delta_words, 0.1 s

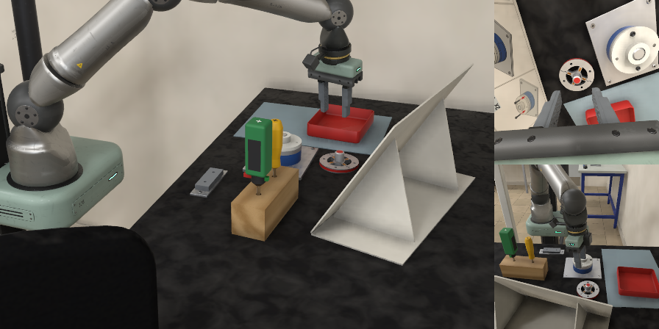R 195 563 1448, 7 99 10, -81 0 59, 44. Camera 1441, 0 44 90, 100 0 0

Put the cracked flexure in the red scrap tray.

R right 14 down 42 away 20 tipaway 1 cw 1 tipright 1
